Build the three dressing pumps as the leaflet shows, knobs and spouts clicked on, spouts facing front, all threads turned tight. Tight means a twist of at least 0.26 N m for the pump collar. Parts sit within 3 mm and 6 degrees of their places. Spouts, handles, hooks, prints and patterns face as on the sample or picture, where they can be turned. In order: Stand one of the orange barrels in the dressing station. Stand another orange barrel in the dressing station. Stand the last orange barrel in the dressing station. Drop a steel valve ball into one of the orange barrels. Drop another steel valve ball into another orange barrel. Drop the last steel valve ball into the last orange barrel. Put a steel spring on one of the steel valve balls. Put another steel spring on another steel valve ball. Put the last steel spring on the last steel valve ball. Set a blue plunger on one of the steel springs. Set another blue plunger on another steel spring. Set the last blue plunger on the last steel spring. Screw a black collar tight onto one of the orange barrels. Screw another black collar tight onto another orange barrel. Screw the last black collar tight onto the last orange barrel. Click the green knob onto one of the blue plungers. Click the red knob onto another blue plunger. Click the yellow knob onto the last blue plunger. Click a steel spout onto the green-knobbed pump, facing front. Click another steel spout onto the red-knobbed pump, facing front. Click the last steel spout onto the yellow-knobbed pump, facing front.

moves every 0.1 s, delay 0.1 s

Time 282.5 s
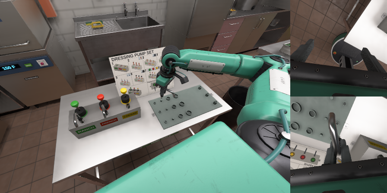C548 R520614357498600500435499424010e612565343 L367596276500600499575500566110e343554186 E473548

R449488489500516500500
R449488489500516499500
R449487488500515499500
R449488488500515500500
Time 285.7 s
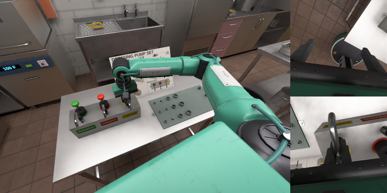C548 R477623351501600500407501463010e568574362 L366596277500600500575500566110e343554188 E473548

R501514501
R501508501
R501502501
R501497501
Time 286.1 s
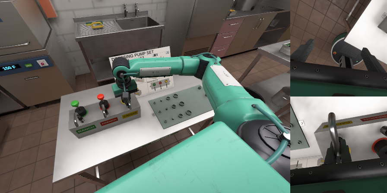C548 R477622350501600500407501463010e568573361 L366596277500600500575500566110e343554187 E473548

R501496501
hold
hold
hold
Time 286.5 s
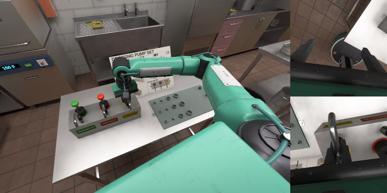C548 R478622349501600500407501463010e568573360 L367595276500600500575500566110e344553186 E473548

R501499499
hold
hold
hold
R501499500500500500510
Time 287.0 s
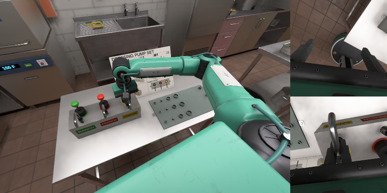C548 R478623349501600500407501463010e568573360 L367596276500600500575500566110e344553186 E473548

hold
R502499499500500500505
R502491499
R501480500499500500510
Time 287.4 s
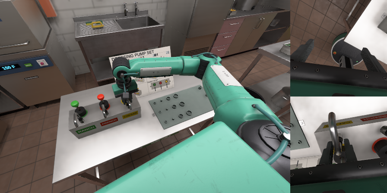C548 R478621349501600500407501463025e569573360 L367596276500600500575500566110e344553186 E473548

R501467501
R501458500500500500511
R502453496
R504452492500500500510e497472503
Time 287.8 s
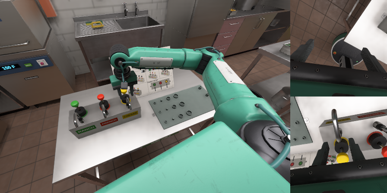C548 R478605349501600499407501463046e567565361 L367596276500600500575500566110e344553186 E473548

R506454488e500463502 Le499502501
R507456485500500500504e503459500
R507464486e502469499
R506477490e500484499
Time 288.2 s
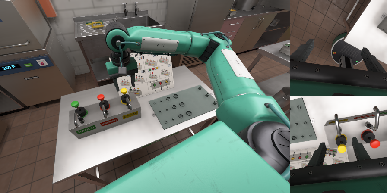C548 R480589344501600500407500463060e568554362 L367596276500600500575500566110e344554186 E473548

R503487495
hold
hold
hold
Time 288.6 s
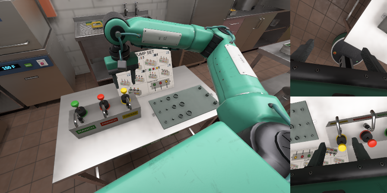C548 R480584342501600499407501463060e568548361 L367596276500600499575500566110e344554186 E473548

R502499499
hold
hold
hold
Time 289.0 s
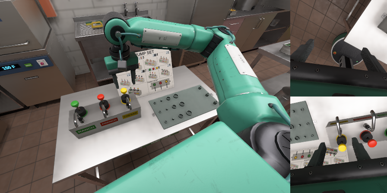C548 R480584342501600499407501463060e568548362 L367596276500600500575500566110e344554186 E473548

hold
hold
hold
hold
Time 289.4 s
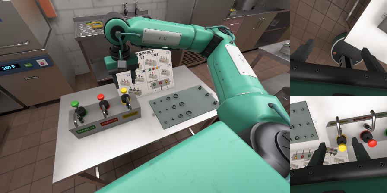C548 R480584342501600499407501463060e568548361 L367596276500600500575500566110e344554186 E473548

done
